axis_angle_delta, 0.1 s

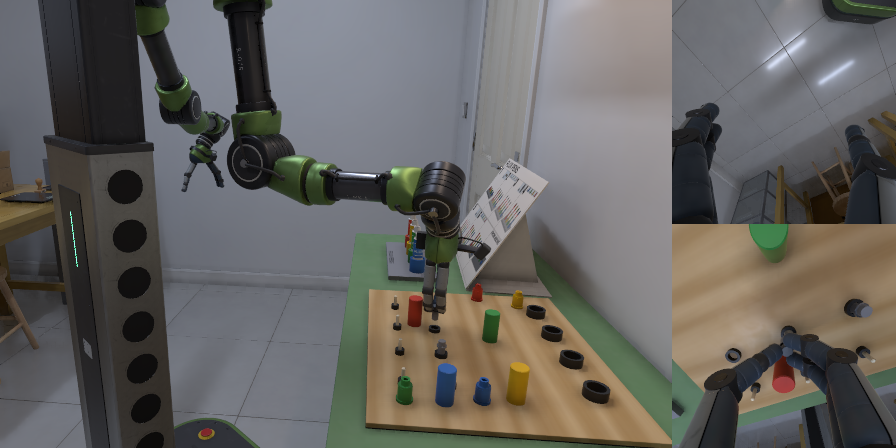R 268 -548 64, 0 0 -100, -92 -38 0, 1, tips 0 -10 145, 12 8 147, -12 9 147. L 443 592 99, 0 0 -100, -100 0 0, 126, tips 0 75 145, 12 -74 147, -12 -74 147. Base. Camera -451 -983 433, 69 68 -26, 70 -71 2

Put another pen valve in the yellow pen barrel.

right position: 2.7 2.4 4.7; gripper: 0.0; thumb: 0.0 0.5 -0.2; index: 0.0 -0.4 -0.2; middle: 0.0 -0.5 -0.2
left position: 0.0 0.0 0.0; rotation: -0.21 -0.98 0.04 0.1
base: 0.0 0.0 0.0
